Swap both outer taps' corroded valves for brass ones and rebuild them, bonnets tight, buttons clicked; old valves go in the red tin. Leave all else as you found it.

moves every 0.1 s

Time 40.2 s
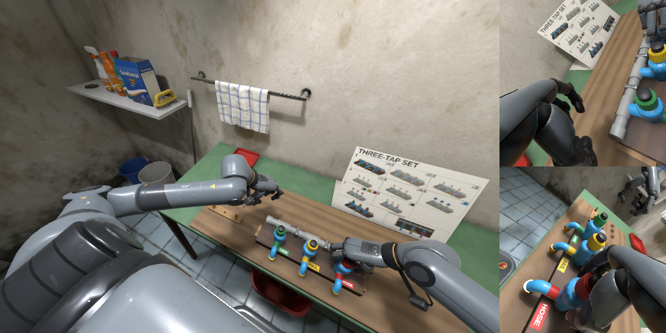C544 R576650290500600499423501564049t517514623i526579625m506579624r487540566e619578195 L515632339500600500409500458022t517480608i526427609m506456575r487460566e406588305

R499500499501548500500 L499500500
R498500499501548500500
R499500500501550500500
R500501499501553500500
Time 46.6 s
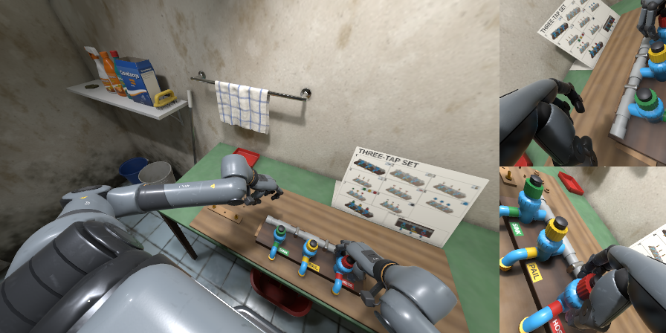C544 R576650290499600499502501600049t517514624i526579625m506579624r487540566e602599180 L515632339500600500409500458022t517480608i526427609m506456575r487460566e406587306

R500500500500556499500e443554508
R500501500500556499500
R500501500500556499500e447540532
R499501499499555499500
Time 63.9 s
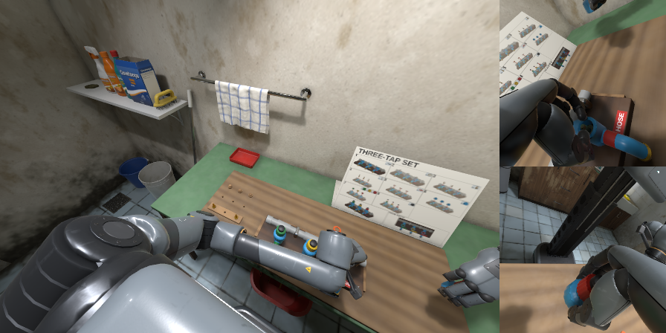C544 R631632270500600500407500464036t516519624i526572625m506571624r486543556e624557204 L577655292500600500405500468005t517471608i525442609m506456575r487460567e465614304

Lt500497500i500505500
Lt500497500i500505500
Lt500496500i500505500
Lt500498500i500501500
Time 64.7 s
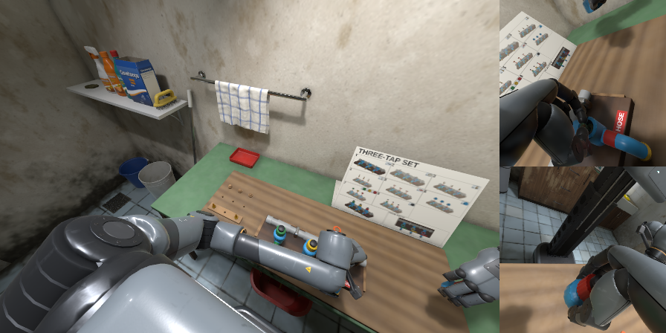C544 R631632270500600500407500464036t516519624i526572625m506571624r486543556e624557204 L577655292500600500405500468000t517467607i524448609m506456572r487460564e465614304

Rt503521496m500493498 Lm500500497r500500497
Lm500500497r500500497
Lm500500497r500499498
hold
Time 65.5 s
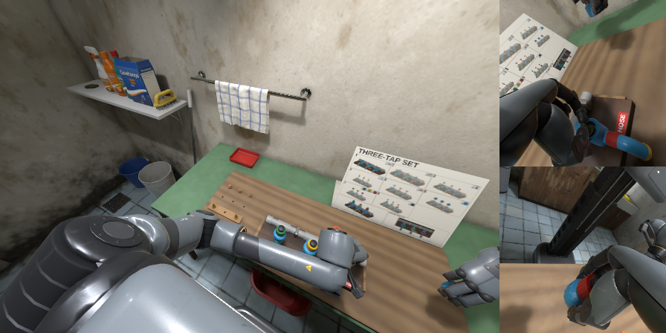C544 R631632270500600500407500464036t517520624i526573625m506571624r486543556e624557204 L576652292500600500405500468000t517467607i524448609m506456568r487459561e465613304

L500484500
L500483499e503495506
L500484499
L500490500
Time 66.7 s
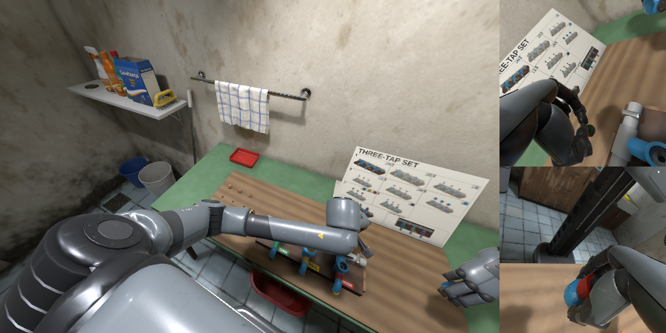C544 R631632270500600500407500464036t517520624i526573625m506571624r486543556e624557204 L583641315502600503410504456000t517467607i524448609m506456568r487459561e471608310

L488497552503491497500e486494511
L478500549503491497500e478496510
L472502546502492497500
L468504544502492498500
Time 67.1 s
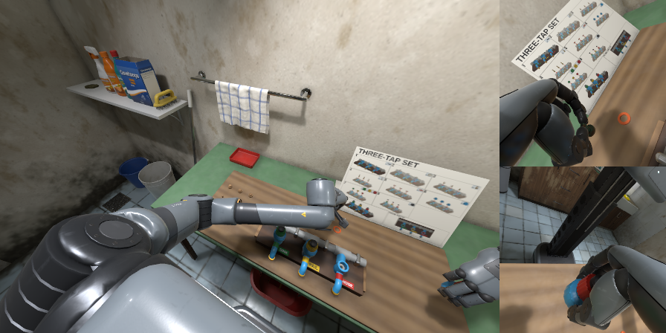C544 R631632270500600500407500464036t517520624i526573625m506571624r486543556e625557204 L574641336506600507417509445000t517467607i524448609m506456568r487459561e463606313

L467504544502492498500
L467505544502492498500
L467504543503493498500
L467504543503493498500e476494503
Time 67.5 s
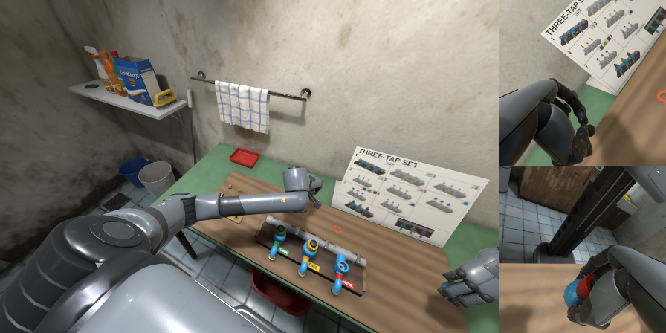C544 R631632270500600500407500464036t517520624i526573625m506571624r486543556e624557204 L560643355508599511424513437000t517467607i524448609m506456568r487459561e451606314

L468504543502492498500e479493503
L468504544502492498500e481495502
L468505543502492498500e483496501
L467505543502492498500
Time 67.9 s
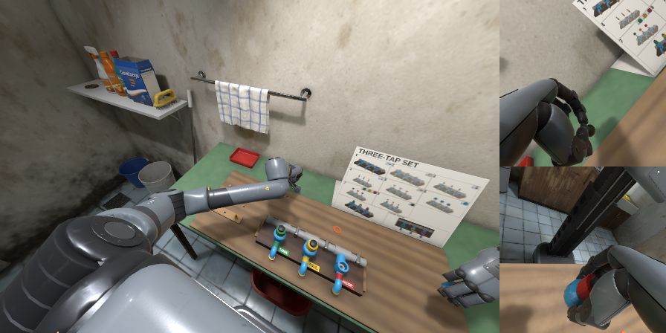C544 R631632270500600500407500464036t517520624i526573625m506571624r486543556e624557204 L546645374510598515432517428000t517467607i524448609m506456568r487459561e442603315

L467504543503492498500
L467504543503492498500
L467504543502492498500
L468504543502492498500
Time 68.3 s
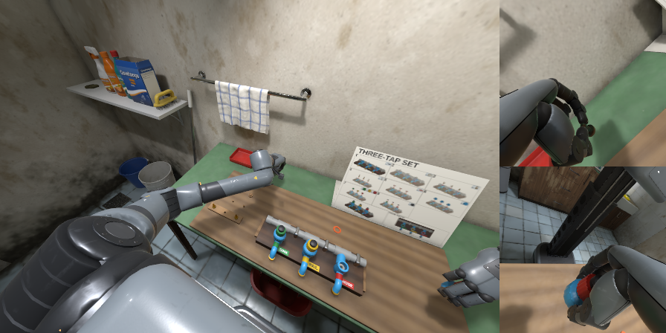C544 R631632270500600500407500464036t517520624i526573625m506571624r486543556e625557204 L532647393511598519442521421000t517467607i524448609m506456568r487459561e438602316

L468504544503492498500
Rt501520495 L468504543502493498500
L468504543502493498500e501492507
L468504543503492498500e504492508
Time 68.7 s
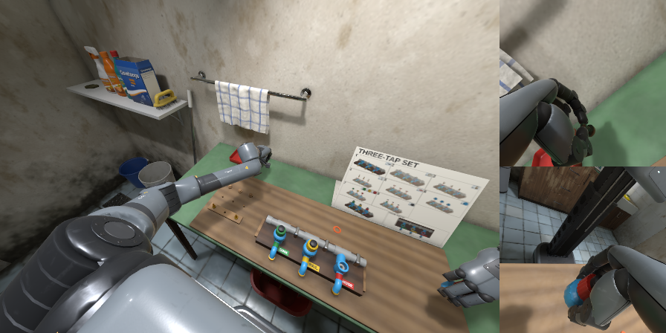C544 R631632270500600500407500464036t516520624i526573625m506571624r486543556e625557204 L519649413511597523452525416000t517467607i524448609m506456568r487459561e438599318

L468504543503492498500t500497500m500500499r500500499e508494507
L468505542502492498500
L470504541502492498500
L472504538502493498500
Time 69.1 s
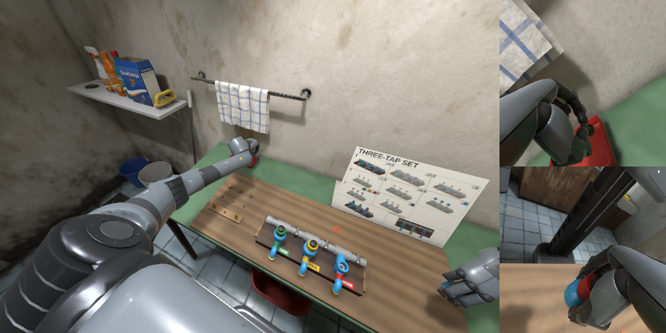C544 R631632270500600500407500464036t516520624i526573625m506571624r486543556e625557204 L505650431511596527462529412000t517467608i524448609m506456567r487459560e443596322

L478503529502495499500
L486502519502496499500
L494500509
hold
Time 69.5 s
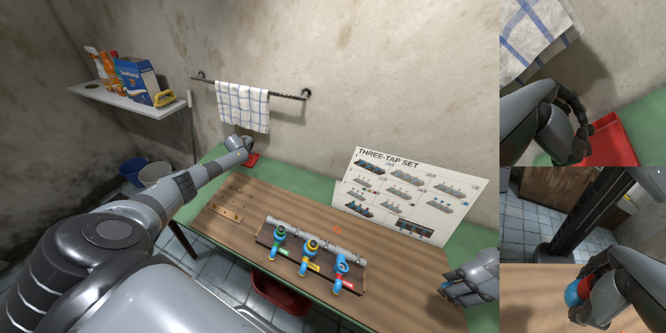C544 R631632270500600500407500464036t516520624i526573625m506571624r486543556e624557204 L500651439511595529467531411000t517467608i524448609m506456567r487459560e449594324

L500499500
hold
L499500500
L497500501
Rt503520496 L494500502
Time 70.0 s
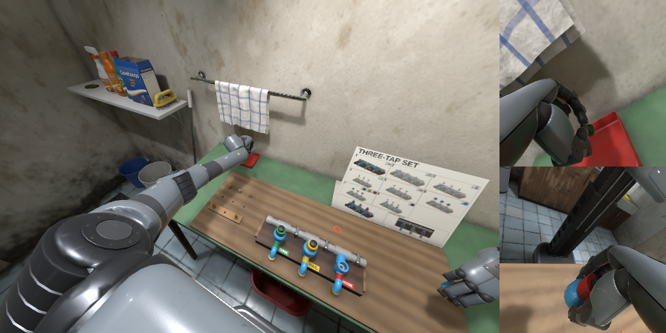C544 R631632270500600500407500464036t516520624i526573625m506571624r486543556e624557204 L499651439511595529467531411000t517467608i524448609m506456567r487459560e449594324

hold
L498500501
hold
hold
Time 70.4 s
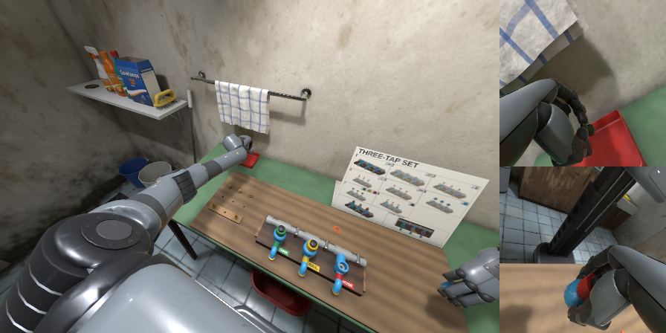C544 R631632270500600500407500464036t517520624i526573625m506571624r486543556e624557204 L498651440511595529467531411000t517467608i524448609m506456567r487459560e449593324

R500500500
R500504500e500505501 L500504500e499503501
R500512500e500513501 L500512500e499511501
R500520500e500519501 L499521500e501519500
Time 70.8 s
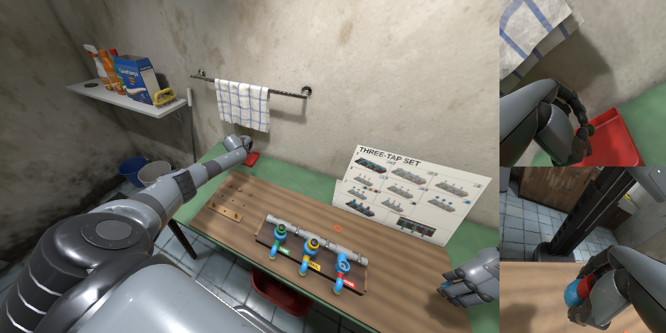C544 R631633270500600500407500464036t517520624i526573625m506571624r486543556e625556205 L498651440511595529467531411000t517467608i524448609m506456567r487459560e449592325

R500525500e500522501 L500525500e503521500
R500523500e500521501 L500523500e503520500
R500519499e500519500 L500519500e501519500
R500517499e500518500 L500518499e500519500
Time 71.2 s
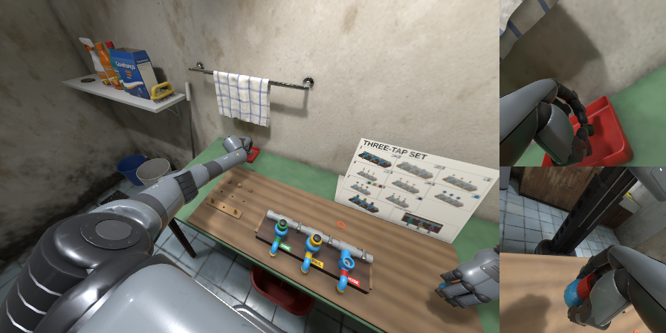C544 R631634270500600500407500464036t517520624i526573625m506571624r486543556e624557205 L498653440511595529467531411000t517467608i524448609m506456567r487459560e449592325

R499516499e500518500 L500517499e499519500
R499511500e500516499 L500512500e495517501
Le496509501
hold
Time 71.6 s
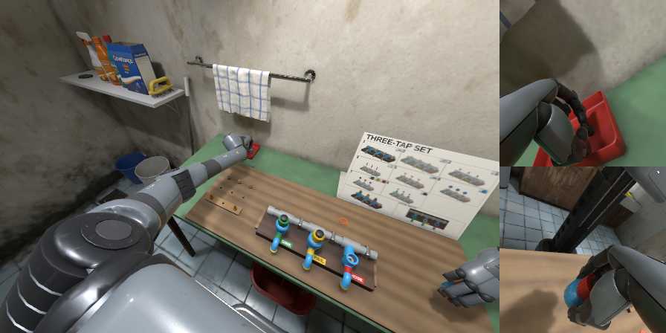C544 R631632270500600500407500464036t517520624i526573625m506571624r486543556e624557205 L498650440511595529467531411000t516466608i524448609m506456567r487459560e448593325

hold
Lt502498499
hold
L500500500
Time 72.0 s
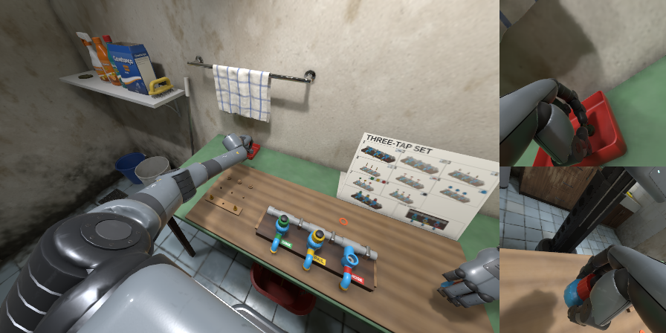C544 R631632270500600500407500464036t517520624i526573625m506571624r486543556e624557205 L498650440511595529467531411000t517466608i524448609m506456567r487459560e448592325

hold
hold
hold
hold
L500502500t501499500i500502499
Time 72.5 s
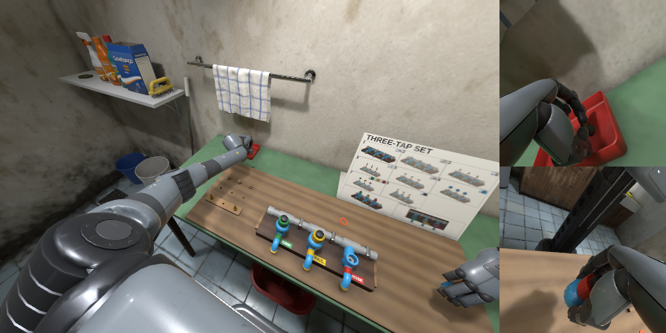C544 R631632270500600500407500464036t517520624i526573625m506571624r486543556e624557204 L498650440511595529467531411000t517467608i524448609m506456567r487459560e448593325

L500503500t501500500i500501500
Lt500501500i500499500
Lt500502500i500498500
Lt500503500i500498499
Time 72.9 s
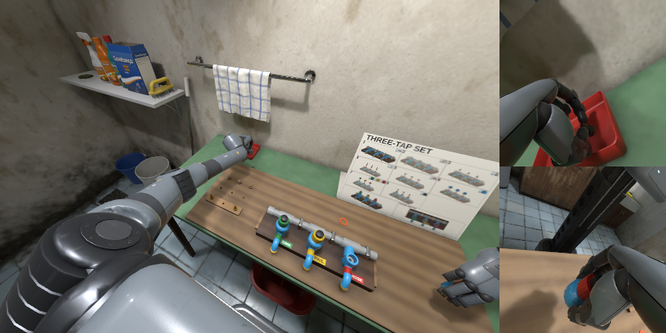C544 R631632270500600500407500464036t517520624i526573625m506571624r486543556e624557204 L498650440511595529467531411000t517467607i525446610m506456567r487459560e448592325

L499503500t500504500i500497499
Lt500510502i501489499m500500503r500501503
Lt500511502i501491500m500500505r500501505
Lt501510501m500500506r500501505
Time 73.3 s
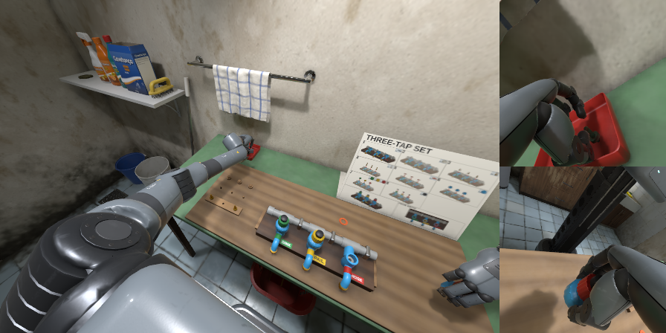C544 R631632270500600500407500464036t517520624i526573625m506571624r486543556e624557205 L498650440511595529467531411010t517473608i525437609m506456571r487460563e448592325

R500499501 L498505499t501508500r500500504
R500494501e500495501 L498501499m500500503e500496499
R500486501e500486500 L498492499500500500500t501504500e501488499
R500479500e500479500 L499482500e501481499
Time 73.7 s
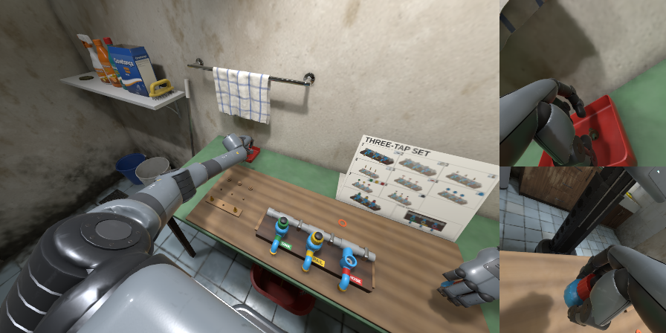C544 R631632270500600500407500464036t517520624i526573625m506571624r486543556e624559204 L498651439511595529467531411016t518479607i526436609m506456574r487460566e448594325

R499474499e500476500 L500474500t500496500e499478500
R500472499e500476499 L500471500t500493499e497478500
R500476499e500478500 L500475500t499493500e498479500
R499480500e500480500 L500481500e500480500
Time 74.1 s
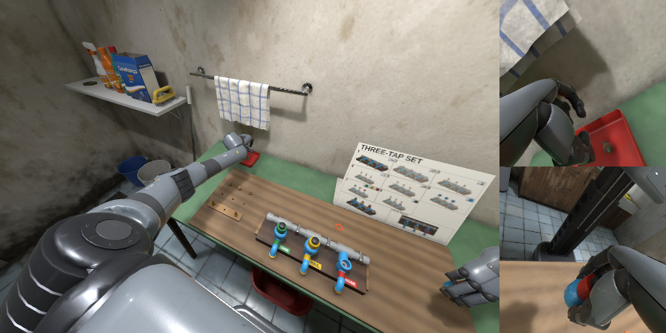C544 R631631270500600500407500464036t517520624i526573625m506571624r486543556e625558204 L498649440511595529467531411010t517472607i526436609m506456575r487460566e448593325

R499485501e500483502 L500486500e503481500
R500493500e500490502 L500493500e504488500
hold
hold
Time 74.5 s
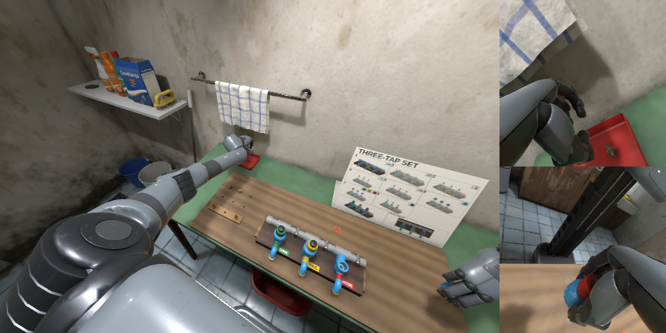C544 R631633270500600500407500464036t517520624i526573625m506571624r486543556e624557204 L498651440511595529467531411009t517471607i526436609m506456575r487460566e449593325

hold
hold
hold
L498498488499502501500t500505500i500495500
L497497476498504501500t500509501i501491500
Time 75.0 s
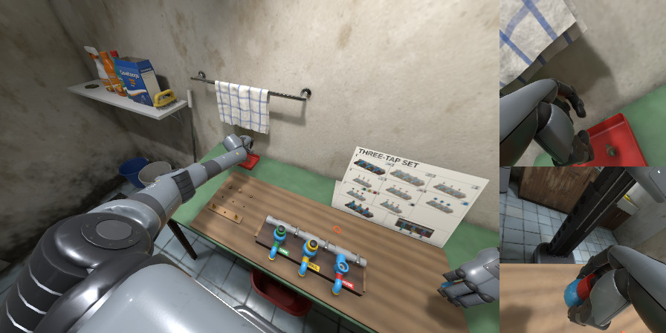C544 R631632270500600500407500464036t517520624i526573625m506571624r486543556e624557204 L498651438510595528465530411010t517472607i526435609m506456575r487460566e446593324

L496496463497505502500
L496496454497507502500t500505500
L496496449496508502500
L496496448496508503500
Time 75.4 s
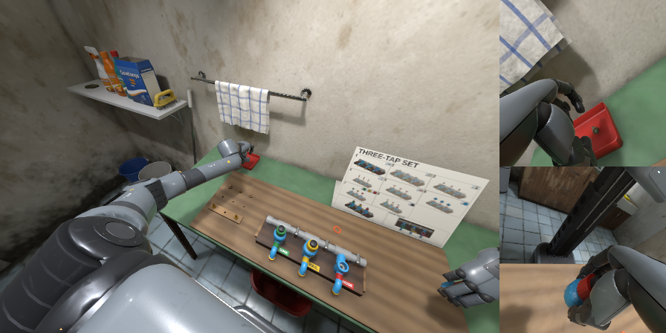C544 R631632270500600500407500464036t517520624i526573625m506571624r486543556e625557204 L496650419510597523456525414022t517480608i526427609m506456575r487460566e427595317

L497496448496508503500
L497497448495509503500e464485485
L496497448495509503500e467481486
L496497447495508503500e470482485
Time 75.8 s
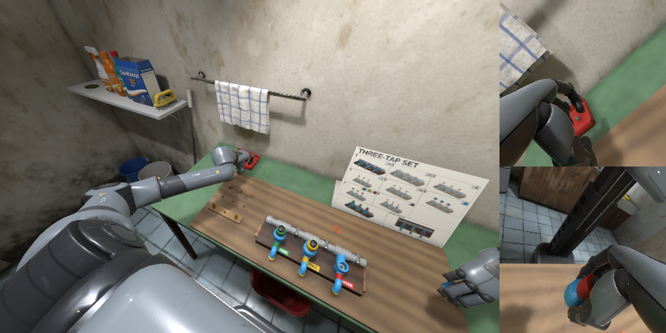C544 R631632270500600500407500464036t517520624i526573625m506571624r486543556e624557204 L494648397508598517445519418022t517480608i526427609m506456575r487460566e411590309

L497497448495508502500e473482486
L497498448495509502500
L496497448495509503500
L496498448495508503500
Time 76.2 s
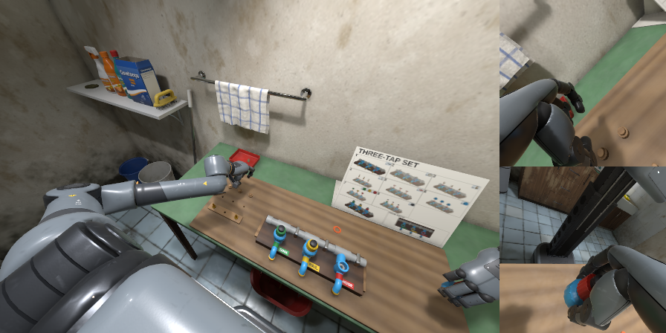C544 R631632270500600500407500464036t517520624i526573625m506571624r486543556e624557204 L493647374506599510435511425022t517480608i526427609m506456575r487460566e400582303

L494502448495508503500
L491507450495509503500
L487514454496508503500
L486519459496508503500
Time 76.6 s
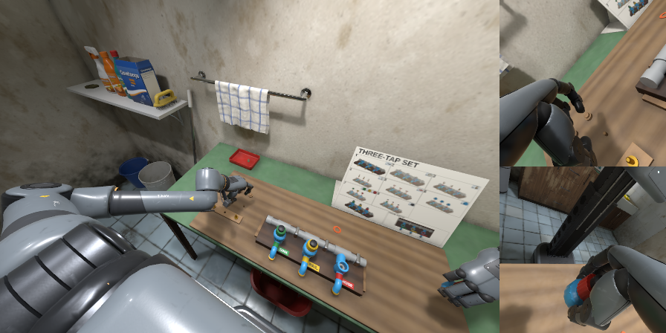C544 R631632270500600500407500464036t517520624i526573625m506571624r486543556e624557204 L489650353502600504426504433022t517480608i526427609m506456575r487460566e393575296

L488517470496506502500
L491512481497504501500
L495507491
L498502497
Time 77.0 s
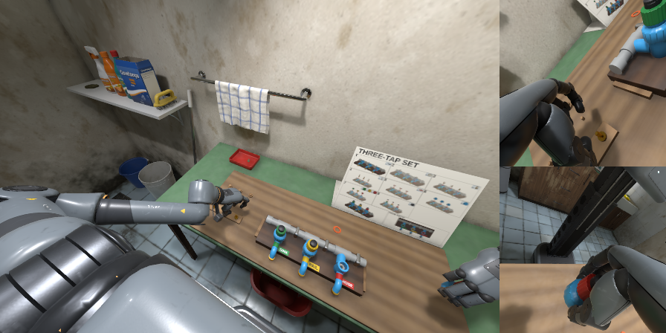C544 R631632270500600500407500464036t517520624i526573625m506571624r486543556e625557204 L485655343500600500422500437022t517480608i526427609m506456575r487460566e390572293

hold
hold
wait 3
L500500501
hold
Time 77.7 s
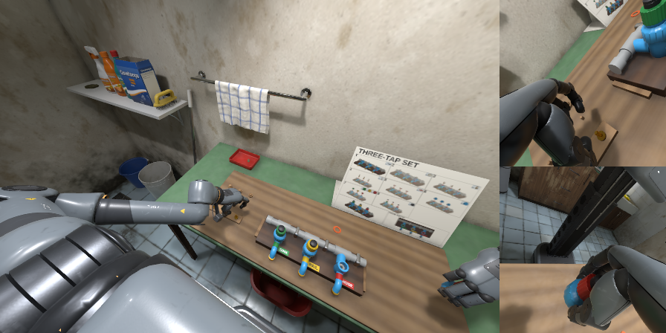C544 R631632270500600500407500464036t517520624i526573625m506571624r486543556e625557204 L484655343500600500422500437022t517480608i526427609m506456575r487460566e390572293

hold
hold
L500507501t500495500i499505500
L501514503
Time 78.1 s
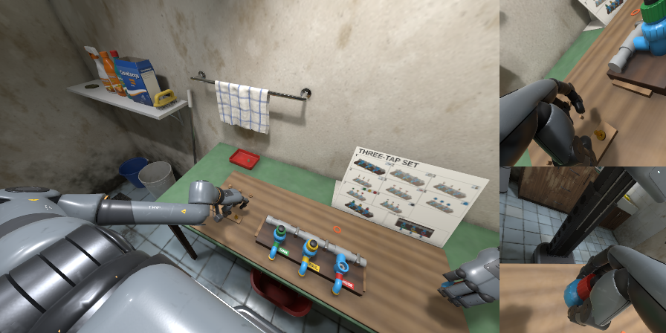C544 R631632270500600500407500464036t517520624i526573625m506571624r486543556e624557204 L484657344500600500422500437019t517478608i526429609m506456575r487460566e391573293

L501517504i499505500
L501518503i499505500
L500518501t500499500i499505500
L500516500t500498500i499505500
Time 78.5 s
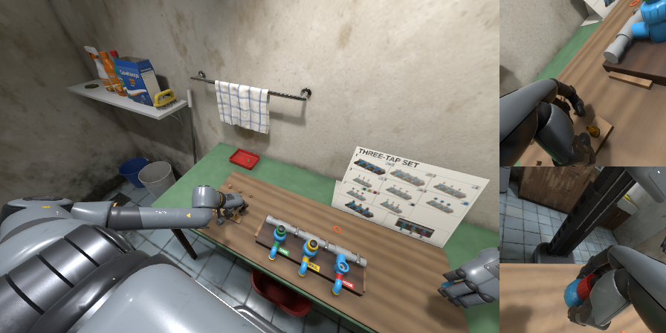C544 R631632270500600500407500464036t517520624i526573625m506571624r486543556e624557204 L485665344500600500422500437012t517475608i526436609m506456575r487460566e393580292

L500511500t500497500i499505500
L500507500t500496500i499505500
Lt500496500i499505500
Lt500496500i499505500
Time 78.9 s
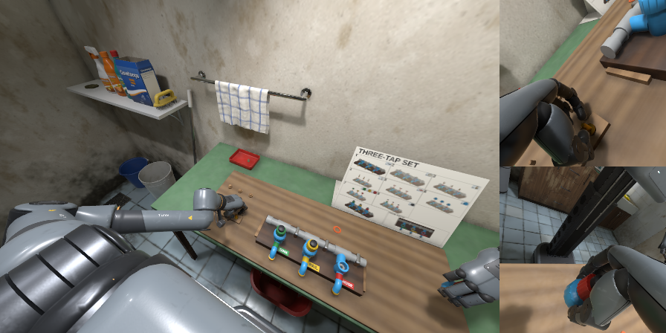C544 R631632270500600500407500464036t517520624i526573625m506571624r486543556e624557204 L485668345500600500422500437005t517471608i525442609m506456575r487460566e393583292

Lt500497500i499505500
Lt500497500i499505500
Lt500496500i499505500
Lt500495500
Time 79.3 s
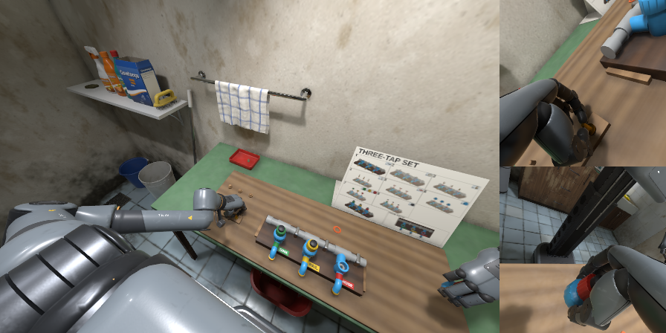C544 R631632270500600500407500464036t517520624i526573625m506571624r486543556e625557204 L485668345500600500422500437000t517467608i524447610m506456575r487460566e393583292

Lt500499499i500501499
Lt501498498i500503497m500500498r500500498
Lm500500497r500500497
Lt501496498i500504498m500500497
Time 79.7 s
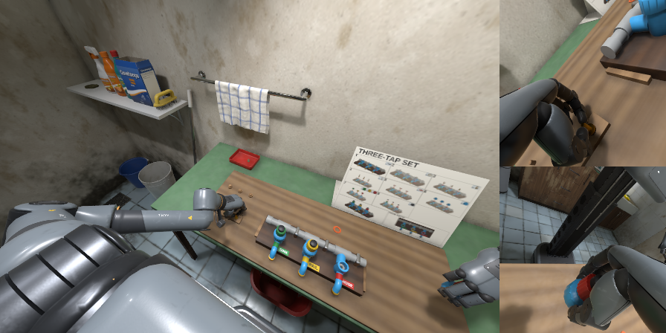C544 R631632270500600500407500464036t517520624i526573625m506571624r486543556e624557204 L485668345500600500422500437000t517467607i524448608m506456572r487460564e393582292

Lt501496499m500500497r500500497
Lm500500497r500500497
Lm500500497
hold
L499499500m500500498r500499499
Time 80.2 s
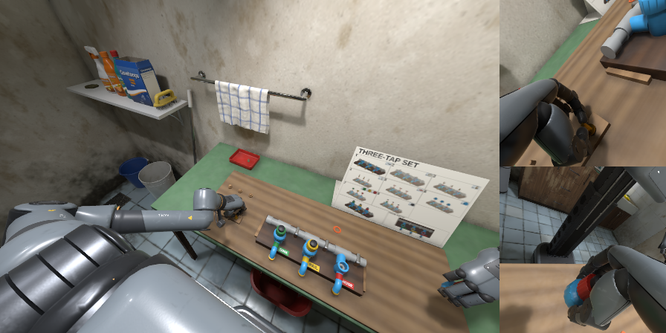C544 R631632270500600500407500464036t517520624i526573625m506571624r486543556e624557204 L485668345500600500422500437000t517467608i524448609m506456568r487460561e393583292

L499495499
L500490499
L500486500
L500483500
